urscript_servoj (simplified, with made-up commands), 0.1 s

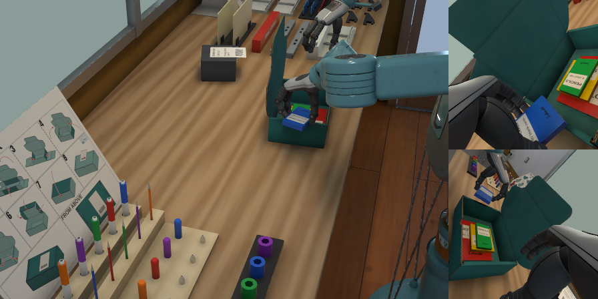R joints 109 76 -119 111 112 -29 -32, 469 -277 160, 13 16 -98, 62 76 20, 73, tips 15 3 124, 21 91 125, 4 91 125. L joints 94 28 -107 113 40 -64 84, 475 41 107, 3 -2 -100, -95 32 -4, 52, tips 16 -4 124, 21 -71 126, 4 -71 125. Torso joints 348. Base. Camera 274 1372 879, 24 -80 -55, -96 -29 1
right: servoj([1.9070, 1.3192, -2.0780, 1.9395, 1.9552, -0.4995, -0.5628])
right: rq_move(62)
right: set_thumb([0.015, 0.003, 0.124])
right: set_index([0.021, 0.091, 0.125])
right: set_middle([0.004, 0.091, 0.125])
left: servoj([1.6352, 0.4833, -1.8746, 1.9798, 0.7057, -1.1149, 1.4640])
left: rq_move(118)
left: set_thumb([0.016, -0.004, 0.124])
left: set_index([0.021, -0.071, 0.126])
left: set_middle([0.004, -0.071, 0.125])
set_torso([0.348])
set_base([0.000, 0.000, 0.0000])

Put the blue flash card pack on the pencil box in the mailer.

right: servoj([1.9066, 1.3190, -2.0782, 1.9397, 1.9554, -0.4985, -0.5630])
right: rq_move(61)
right: set_index([0.021, 0.090, 0.125])
left: servoj([1.6067, 0.3699, -1.8409, 1.9157, 0.7082, -1.2150, 1.5490])
left: rq_move(158)
left: set_thumb([0.016, -0.017, 0.124])
left: set_index([0.021, -0.062, 0.124])
left: set_middle([0.004, -0.068, 0.125])
set_base([0.000, 0.000, -0.0001])
